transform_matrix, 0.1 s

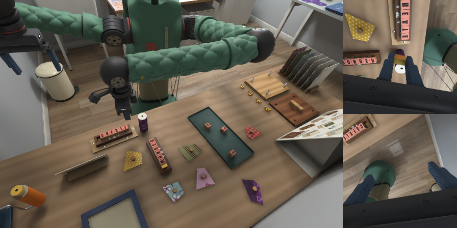R 537 -471 304, 0 0 -100, 0 -100 0, 110. L 656 -211 154, -8 1 -100, -100 0 8, 23. Base. Camera 1091 -162 673, -61 18 -78, 22 97 5
right matrix: 1.000 0.000 -0.001 0.537 0.000 -1.000 0.001 -0.471 -0.001 -0.001 -1.000 0.304; gripper: 0.110
left matrix: -0.005 -0.997 -0.078 0.656 -1.000 0.004 0.010 -0.211 -0.009 0.078 -0.997 0.154; gripper: 0.023
base: 0.000 0.000 0.000

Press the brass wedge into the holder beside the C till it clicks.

right matrix: 1.000 0.000 0.000 0.537 0.000 -1.000 0.000 -0.472 0.000 0.000 -1.000 0.304
left matrix: 0.083 -0.990 -0.116 0.662 -0.997 -0.082 -0.006 -0.266 -0.004 0.116 -0.993 0.144; gripper: 0.018
